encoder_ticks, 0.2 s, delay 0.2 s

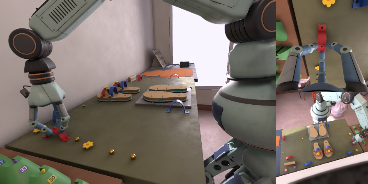R joints -27 53 65 -5 55 148, 550 292 37, 0 0 -100, -48 -88 0, 22, tips 0 -20 146, 17 10 147, -14 8 146. Torso joints 261. Base. Camera 161 571 254, 33 -90 -29, -94 -32 -8
1742,2646,2788,1995,2669,3733,22,0,-20,146,17,10,147,-14,8,146,261,0,0,2048

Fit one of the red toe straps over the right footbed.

1742,2635,2795,1995,2673,3732,6,0,-17,146,15,9,146,-14,8,145,261,0,0,2048
